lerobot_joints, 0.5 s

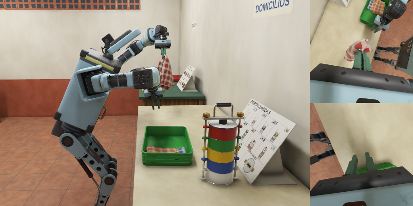R joints 128 43 -101 130 85 -71 2, 412 -117 158, 19 19 -96, 98 -10 17, 25. L joints 151 38 -89 84 132 -88 -29, 491 130 462, 5 -50 -87, -100 -9 0, 3. Torso joints 413. Base. Camera 274 -1624 580, 8 96 -25, 100 -9 0
{"right_j1.pos": 128.3, "right_j2.pos": 43.4, "right_j3.pos": -100.6, "right_j4.pos": 130.0, "right_j5.pos": 85.0, "right_j6.pos": -71.0, "right_j7.pos": 2.4, "right_grip.pos": 23, "left_j1.pos": 150.8, "left_j2.pos": 38.1, "left_j3.pos": -89.0, "left_j4.pos": 84.4, "left_j5.pos": 132.1, "left_j6.pos": -88.0, "left_j7.pos": -29.3, "left_grip.pos": 3, "t1.pos": 412.7, "forward.pos": 0.0, "left.pos": 0.0, "turn_left.pos": 0.0}

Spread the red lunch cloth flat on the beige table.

{"right_j1.pos": 128.2, "right_j2.pos": 43.5, "right_j3.pos": -100.7, "right_j4.pos": 130.1, "right_j5.pos": 85.0, "right_j6.pos": -70.9, "right_j7.pos": 2.4, "right_grip.pos": 22, "left_j1.pos": 150.8, "left_j2.pos": 38.1, "left_j3.pos": -89.0, "left_j4.pos": 84.4, "left_j5.pos": 132.1, "left_j6.pos": -88.0, "left_j7.pos": -29.3, "left_grip.pos": 5, "t1.pos": 412.6, "forward.pos": 2.1, "left.pos": 55.7, "turn_left.pos": 0.0}
